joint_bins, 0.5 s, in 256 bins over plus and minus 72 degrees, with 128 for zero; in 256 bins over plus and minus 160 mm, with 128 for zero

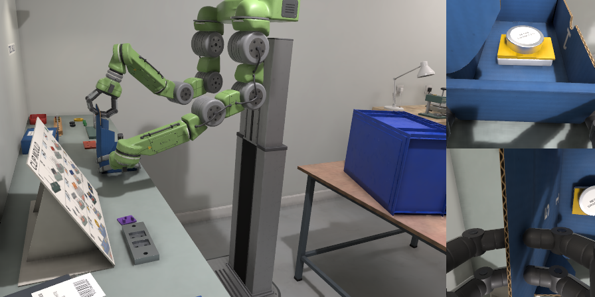R joints -20 -5 68 64 40 -132 -116, 578 -56 207, 41 0 -91, -91 0 -41, 7, tips 19 -13 131, 18 10 131, -18 10 131, -18 -10 131. L joints 7 -5 65 14 95 -107 18, 515 33 32, 1 -88 -47, -100 -1 0, 126, tips 18 75 145, 18 -74 145, -18 -72 147, -18 72 147. Torso joints 822. Base. Camera 683 1350 505, -40 -87 -29, -92 40 5

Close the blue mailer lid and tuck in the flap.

116 96 102 184 71 194 103 0 128 135 124 128 118 121 128 119 122 128 138 121 128 128 128 128 128 128 128 235 128 125 129 128 136 130 128 136 130 128 121 129 128 128 128 128
